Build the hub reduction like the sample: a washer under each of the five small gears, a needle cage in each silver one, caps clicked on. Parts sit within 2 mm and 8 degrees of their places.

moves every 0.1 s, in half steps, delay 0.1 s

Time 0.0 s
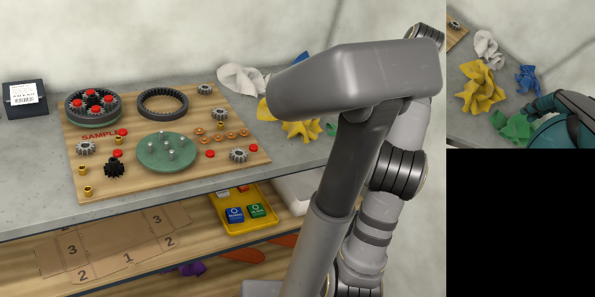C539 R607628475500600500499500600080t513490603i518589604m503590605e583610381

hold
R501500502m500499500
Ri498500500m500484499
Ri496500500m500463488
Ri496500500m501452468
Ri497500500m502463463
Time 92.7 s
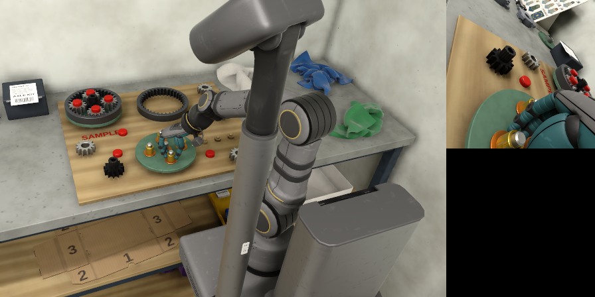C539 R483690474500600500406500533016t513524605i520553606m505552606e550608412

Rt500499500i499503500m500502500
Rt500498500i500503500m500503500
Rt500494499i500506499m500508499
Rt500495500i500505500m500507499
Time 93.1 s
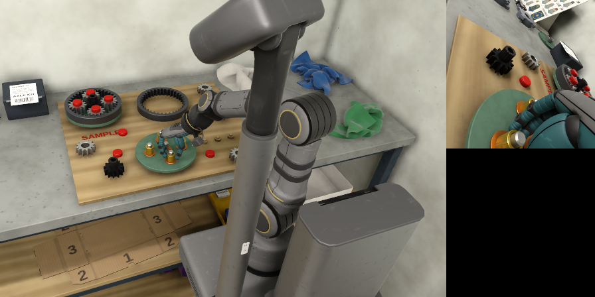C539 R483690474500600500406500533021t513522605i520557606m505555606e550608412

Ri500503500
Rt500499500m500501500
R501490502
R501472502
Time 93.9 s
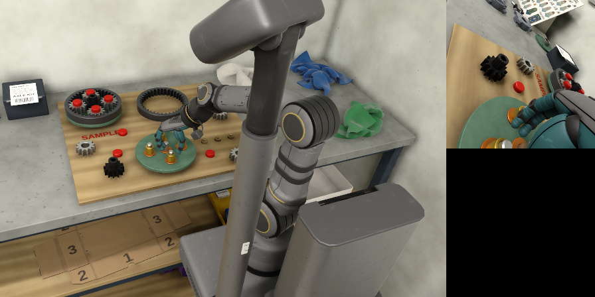C539 R481680474500600500406500533042t512512605i520567606m505567606e551608409

R397466476500498500500
R386484473498496501500
R383498473
R386510473499496503500
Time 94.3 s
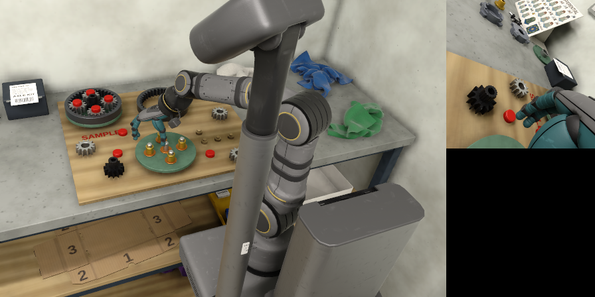C539 R466674470501600500405501532065t512501605i520578606m505578606e546608413

R399530476501496502500
R422552480
R451564488
R474562493500498500500
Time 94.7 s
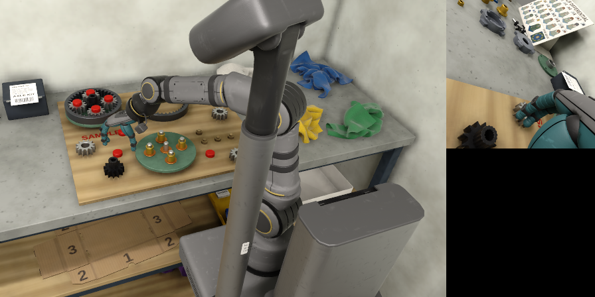C539 R446680466501600500404501530066t512500605i520579606m505579606e535610422

R492544498
R498524501
hold
hold
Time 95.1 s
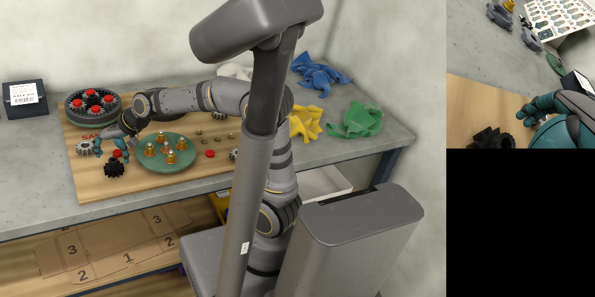C539 R444687465501600500404501529066t512500605i520579606m505579606e532610424

hold
R504512502
R504524502
R504536502
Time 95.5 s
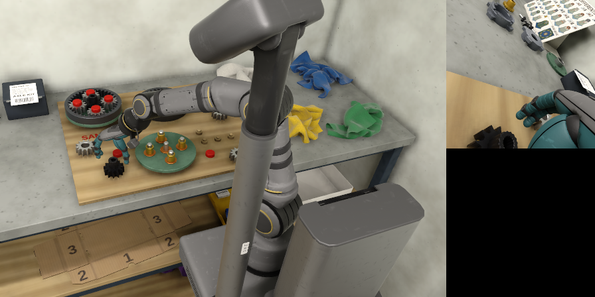C539 R444689465501600500404501529066t512500605i520579606m505579606e532611425

R501538502498502501500
R501534502
R501528502
hold
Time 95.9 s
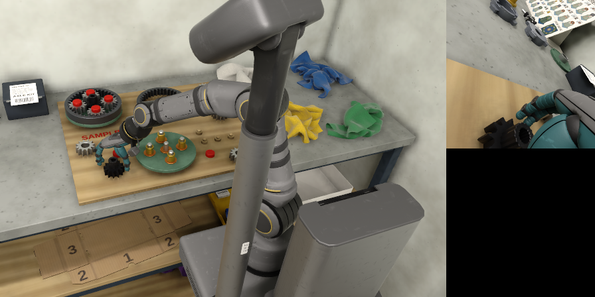C539 R444695465500600499404500530066t512500605i520579606m505579606e531611426

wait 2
R501500502t500503500i500499500m500498500
Rt500505500i500497500m500495500
hold
Rt500505500i500496500m500495500
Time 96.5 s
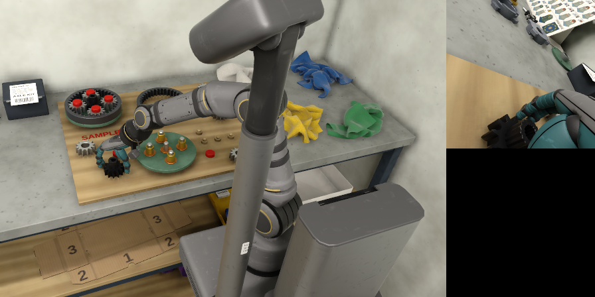C539 R444696465500600500404500530060t512503605i520577606m505576606e530612427

Rt500505500i500497500m500495500
Ri500496500m500495500
Rt500504500i500497500m500495500
Rt500504500i500496500m500495500
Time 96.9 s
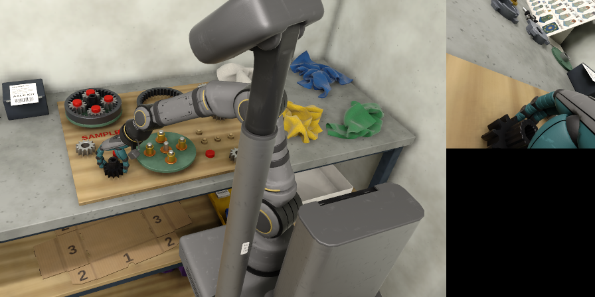C539 R444696465500600500404500530051t513508605i520573606m505570606e530612427

Rt500504500i500496500m500495500
Rt500504500i500496500m500494500
Rt500499500i500496500m500495500
Ri500495500m500499500
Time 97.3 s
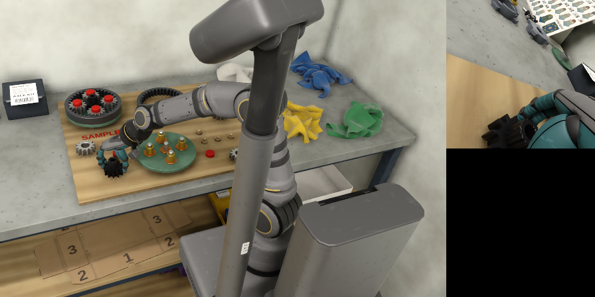C539 R444696465500600500404500530043t512510605i520568606m505565606e530612427

Ri500495500
Ri500495500
Rt500505500i500498500m500497499
Rt501514499i500495499m500493498
Rt502522497i499491498m500489497
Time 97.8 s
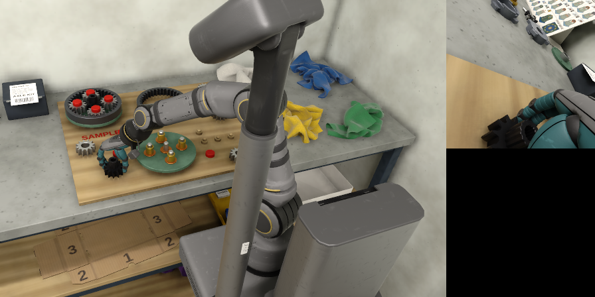C539 R444696465500600500404500530040t513510605i520564606m505563605e530612427

Rt502522496i499489498m500489497
Rt501523495i499488497m500488496
Rt501522495m499488497
Rt501516497i500492499m499491498
hold
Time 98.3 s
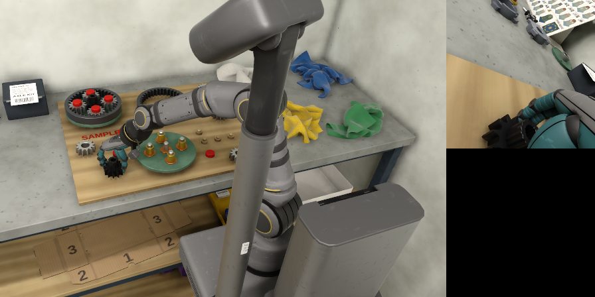C539 R444696465500600500404500530036t513513605i520562605m506561606e530612427

Ri500492499m500490498
hold
R503496501
R503480501500502500500
R505458504500504500500
R514426510501508502500t501519496i499491498m499489496
R531406520500510500500t501521496i499489498m499488496
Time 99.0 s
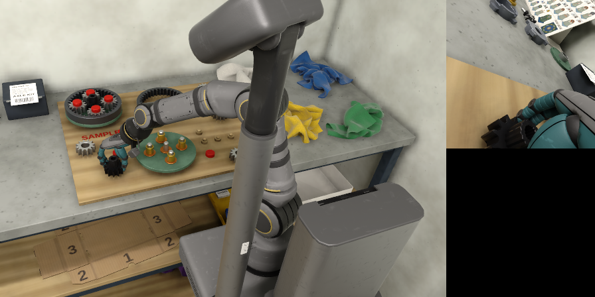C539 R445692466500600500405500531036t513513605i520562605m506561606e532611425

R556408537500514500500t501523495m499487496
R579426553500516500500t501524494i499488497
R596456563500516500500
R605476569500516500500
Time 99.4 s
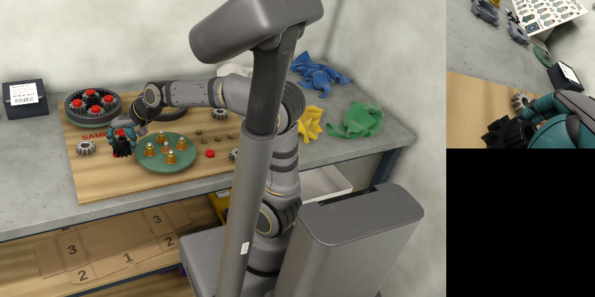C539 R455678472500600500408500539035t513513605i520561605m506560606e541608418

R604492568500516500500
R597500565500516500500
R578508551499512498500
R556512537499510498500t501525494i499488497m499486495
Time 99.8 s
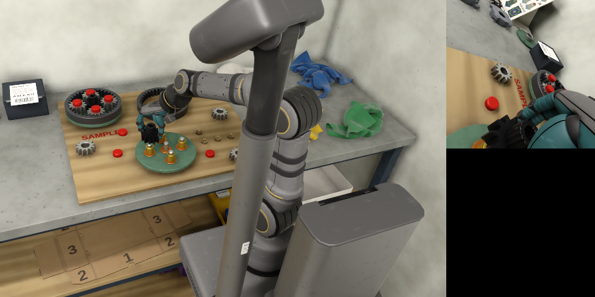C539 R472677483499600500412500547035t513513604i520561605m506560606e545608416

R532508522
hold
hold
hold
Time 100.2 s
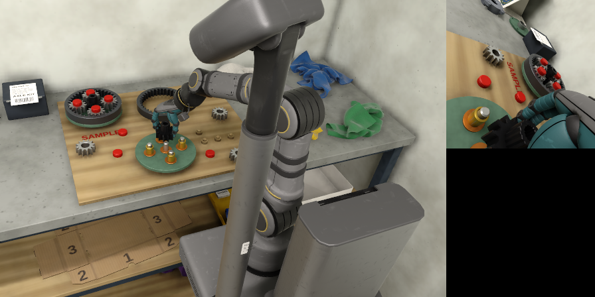C539 R478679487500600500413500550035t513513605i520561605m506560606e545608416

hold
R502512499
R502524496
R502530496
R502526499
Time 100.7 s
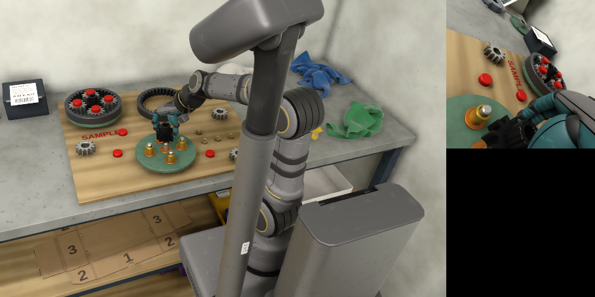C539 R478681486500600500413500550035t513513605i520561605m506560606e545608416

R503524501
R503524501
R500526500
R500528500
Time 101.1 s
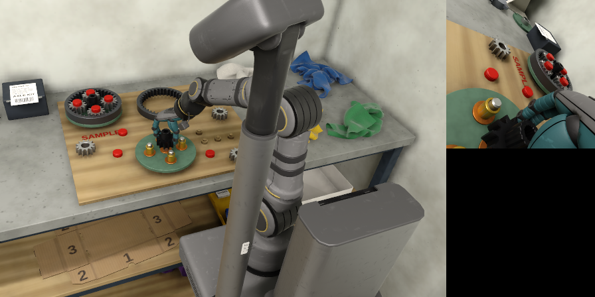C539 R478686486500600500413500550035t513513605i520561605m506560606e544608418

R501522502
hold
hold
hold
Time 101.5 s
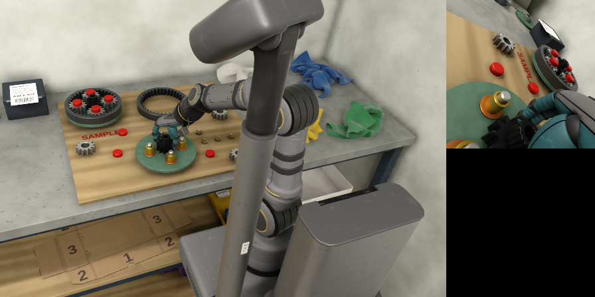C539 R478690486500600500413500550035t513513605i520561605m506560606e543608419

R500498500t502519496i499491498m499490497
Rt500506499i500497499m500496499
Rt500499500i500501500m500501500
Rt500499500i500501500
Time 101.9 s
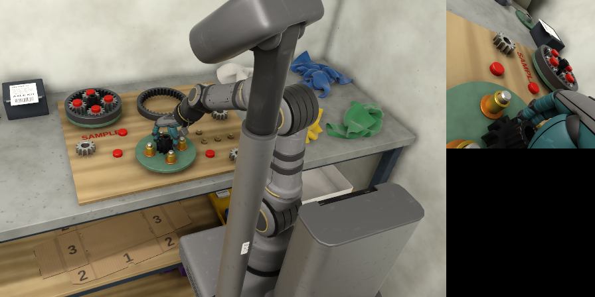C539 R478690486500600500413500550038t513511604i520562605m506561606e543608419

Rt500499500i500502500m500502500
Rt500499500i500502500m500502500
Rt500496500i500505500m500507500
Rt500491500i500512500m500514499
R501500502t501490500i500513500m499515499
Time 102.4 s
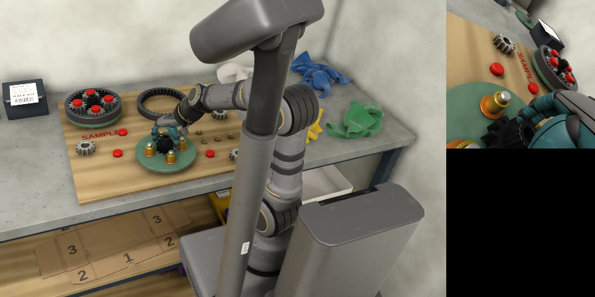C539 R478690486500600500413500550050t512506605i520569606m506569606e543608419

Rt500495500i500508500m499508500
R501498502t500500499i500502500m500502500
R501480502t500502500m500499500
R498458501t500502500
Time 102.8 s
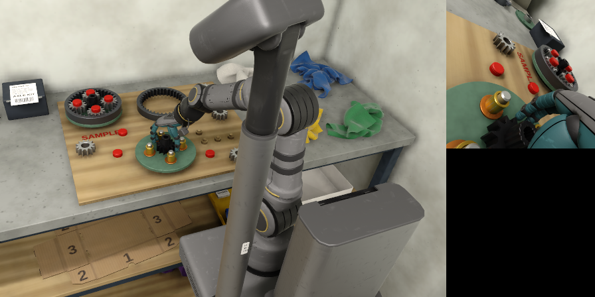C539 R478689486500600500413500550062t513502604i520576606m506577605e543608418

R484434501500498500500m500499500
R461422500t500498500i500502500m500502500
R425436500
R393462499i500502500
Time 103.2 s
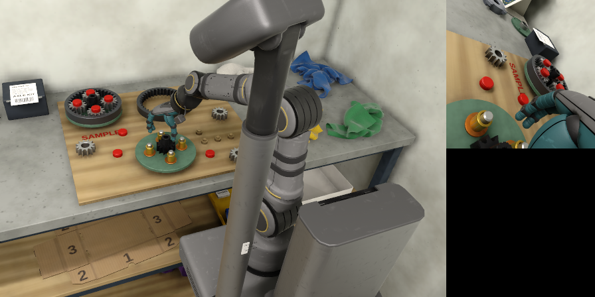C539 R474679486500600500413500549062t513502604i520577606m505577605e544608417

R375486500500498500500
R369496499
R368500497501498502500e423526547
R368500497e415532543
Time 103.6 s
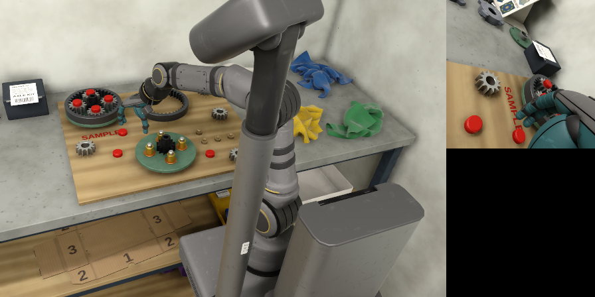C539 R450675486501600500413501548065t513501604i520578606m506578605e532611427

R368504497501498502500
R374510498
R392532501501498502500
R415554499
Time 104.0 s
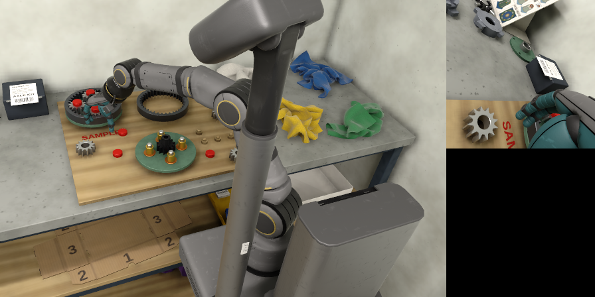C539 R430676485501600500412501548065t513501604i520578606m506578605e520616432

R447564500499498503500
R474558501
R491536501
hold
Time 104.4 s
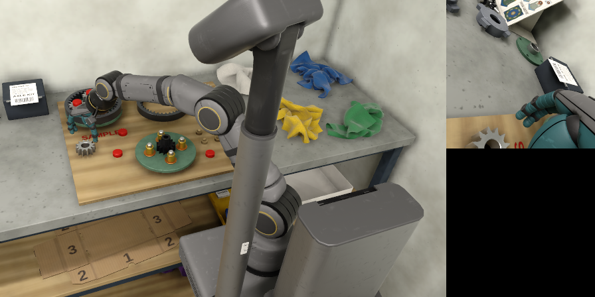C539 R420687485500600500412500547065t513501604i520578606m506578605e510624436

hold
R503500501
hold
R503500501
R503510501
R504522502
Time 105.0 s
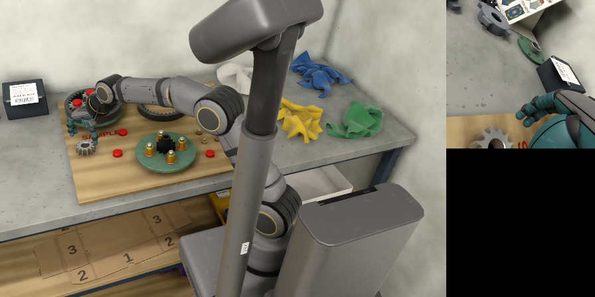C539 R420688485500600500412500547065t513501604i520578606m506578605e510624436

R504534502500498500500
R501538502
R503534501
R501526502
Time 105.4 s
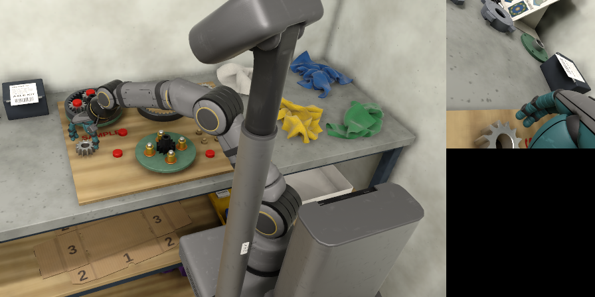C539 R420694485500600500411500546065t513501604i520578606m506578605e509625437

R503514501
hold
hold
Rt500503500i500499500m500497500
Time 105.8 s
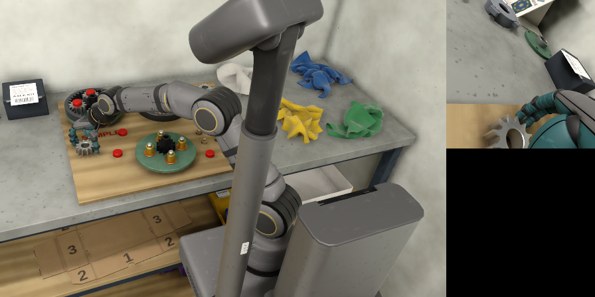C539 R420697485500600500411500546065t513501604i520578606m506578605e509625438

R501500502t500505500i500497500m500495500
Rt500505500i500496500
Rt500505500m500495500
Rt500505500i500496500m500495500
Rt500505500m500495500
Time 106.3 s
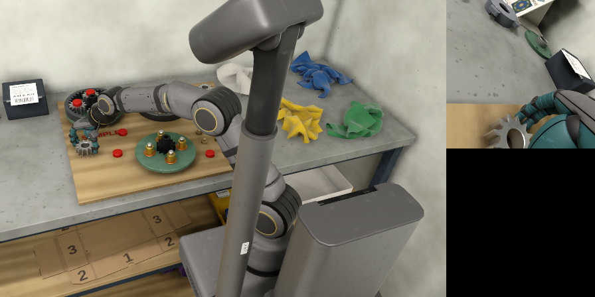C539 R420697485500600500411500546055t513506604i520574606m505572605e509625438

Rt500505500i500496500m500495500
Rt500504500i500496500m500495500
Rt500499500i500496500m500495500
Ri500496500m500495500
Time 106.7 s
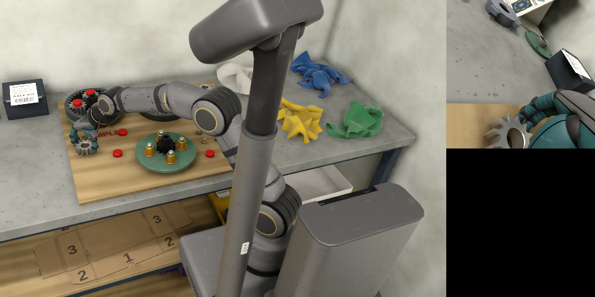C539 R420697485500600500411500546045t513510604i520570606m505566605e509625438

Ri500496500m500495500
Ri500495500m500495500
Ri500495500m500500499
Ri500494500m500501500
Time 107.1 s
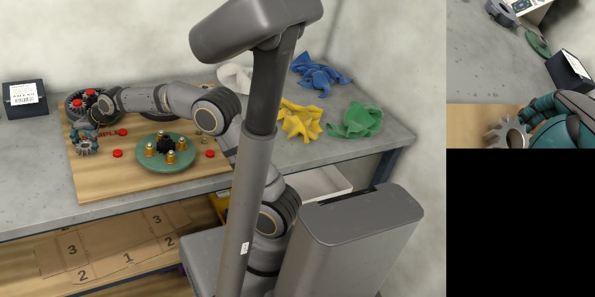C539 R420697485500600500411500546043t513508604i520565606m505562606e509625438

Rt500501500i500499500m500499500
Rt500509499i500496499m500495499
Rt501518498i499493498m500491497
Rt501523497i499490498m500489497
hold
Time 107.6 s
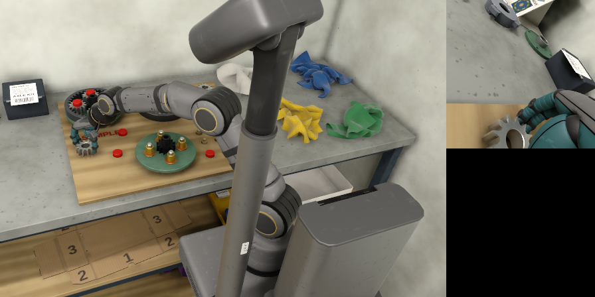C539 R420697485500600500411500546037t513511604i520562605m506560605e509625438

Rt501518497i499490498
Rt501518497m499489497
Ri499490498
hold
hold
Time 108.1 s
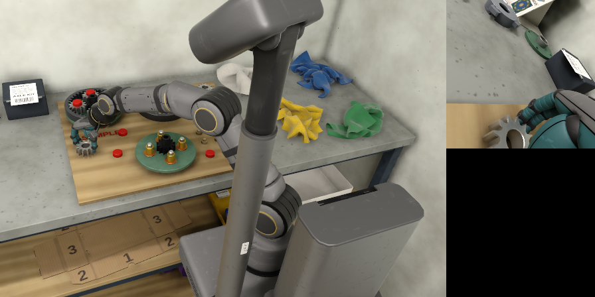C539 R420697485500600500411500546036t513512605i520561605m506560605e509625438

R503480501
R504458502500498500500t501520496i499490498m499489497
R513428505500496500500
R527408508500492500500t501521496i499489498
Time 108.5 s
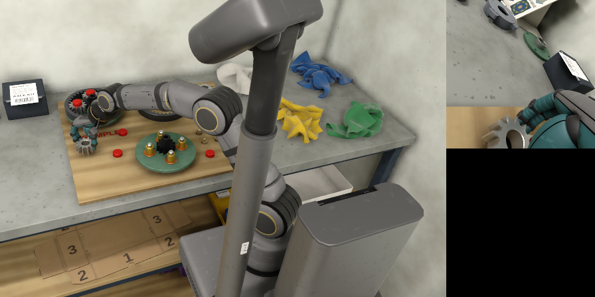C539 R421691486500600500411500545036t513512605i519561605m505559606e511624437

R554404512500490500500t501522496m499488496
R577414518500490500500t501523495i500488497
R601438524500490500500
R613462528500490500500
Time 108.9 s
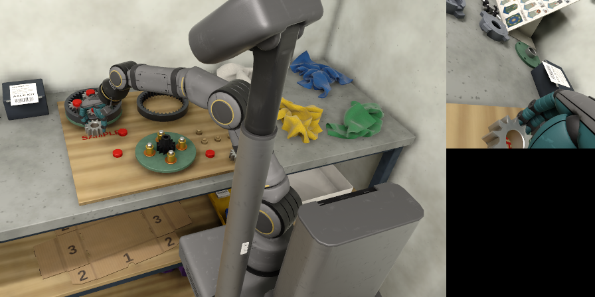C539 R432677488500600500408500540035t513512605i520560605m505559606e521617436

R618482529500488500500
R621492529499488498500
R621498529499488498500
R618500529499488498500
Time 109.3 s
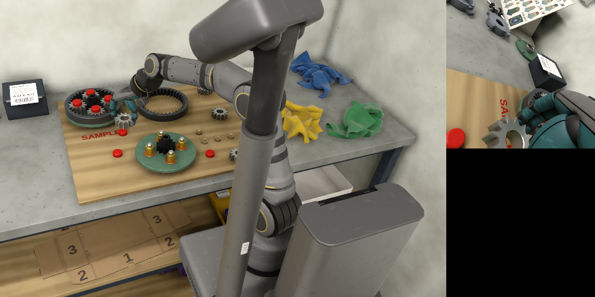C539 R450675492500600500406500534035t513512605i520560605m505559606e530613433

R610504527500490500500
R599508525500490500500
R573518518
R544524511499494498500
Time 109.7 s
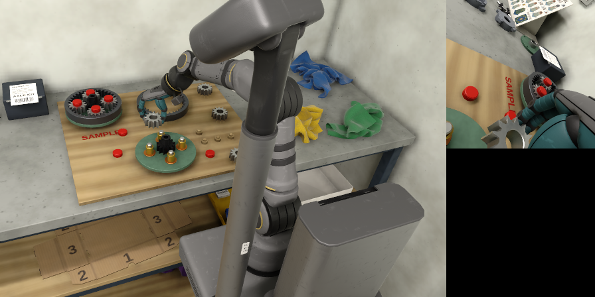C539 R470676497500600501404500528035t513512605i520560605m505559606e538610429

R519522507
R507512503
hold
hold
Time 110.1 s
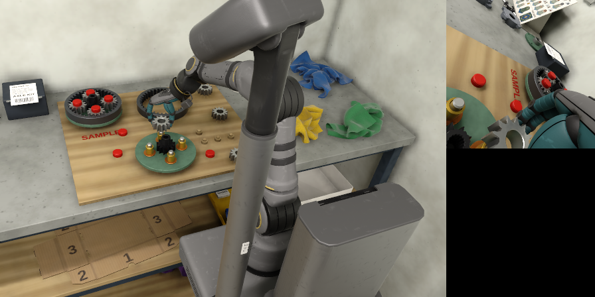C539 R473679498500600500404500527035t513512605i520560605m505559606e538611430

hold
R502512499
R501524497
R502532496
R502528499
R502524499
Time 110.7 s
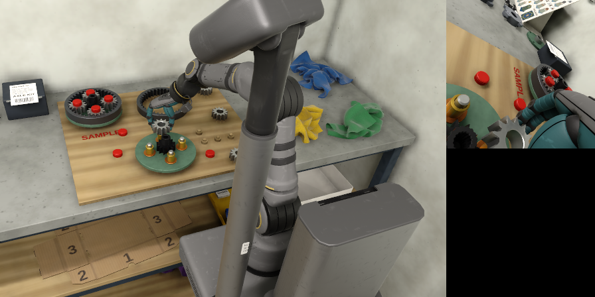C539 R473683497501600500404501527035t513512605i520560605m505559606e538611431

R501522502
R500526500
R501528502
R500522500
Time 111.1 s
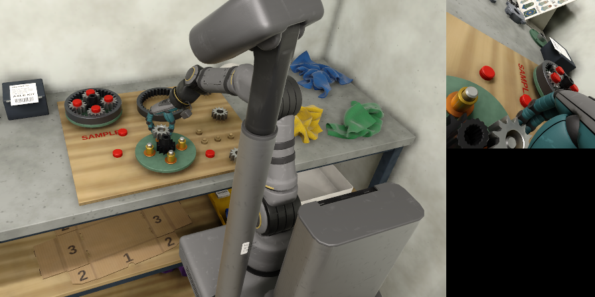C539 R473688497500600500404501527035t513512605i520560605m505559606e538611432

hold
hold
hold
hold
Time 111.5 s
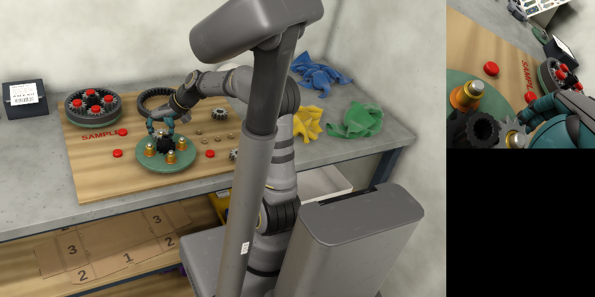C539 R473690497501600500404501527035t513512605i520560605m505559606e537612433

Rt501516498i499495499m500494498
Rt500503500i500506501m500506500
Rt500494500i500514500m500514500
Rt500492500i501514500m500515500
R501500502t500492499i500511499m500511499
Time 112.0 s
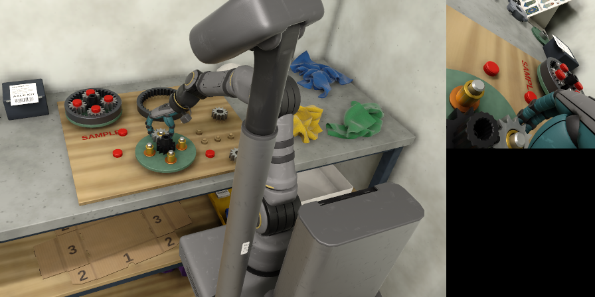C539 R473690497500600500404500527047t512509605i520569606m505568606e537612433

Ri500504499m500504499
Rt500499500
R501496502i500499500
R500480500
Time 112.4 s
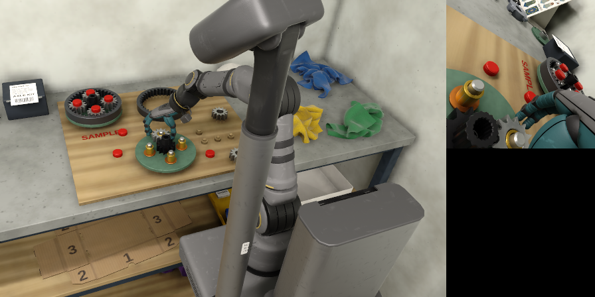C539 R473690497500600500404500527059t512503604i520575605m505575605e537612433

R504460499
R525442498500496500500
R553436493500490500500t500497500i500503500m500503500
R584450489500484500500t500496500i500504500m500504500
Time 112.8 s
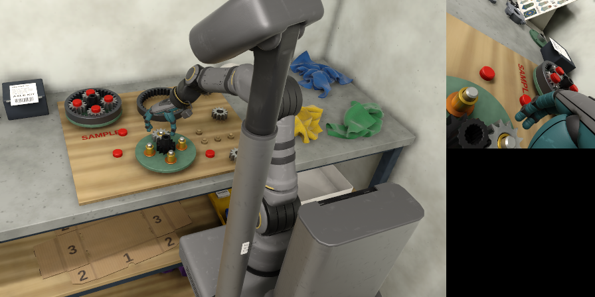C539 R475683497501600500403501525058t512504605i520575605m505575605e539610429

R608470485500482500500
R621488483498480501500
R629496483498478501500
R629500483498478501500
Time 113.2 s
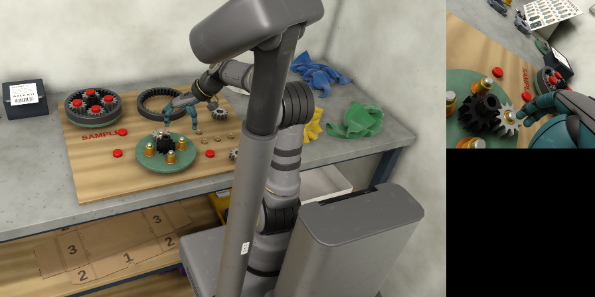C539 R493678494500600500401500515065t512500605i520578605m505578605e544609422

R629502483499476498500
R626502483499478498500
R624506484499478498500
R614522486499478498500
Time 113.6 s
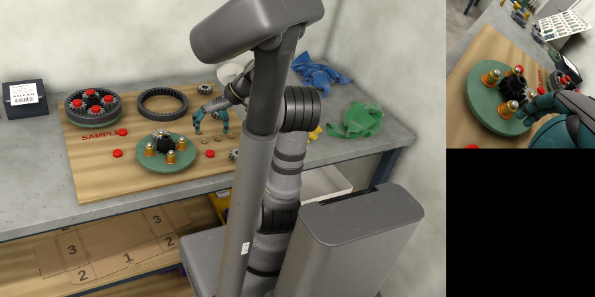C539 R515678491500600501400500501066t512500605i520578605m505579605e547608419

R596540488499480498500
R565552492499482498500
R535550495499488498500
R513534498499492498500
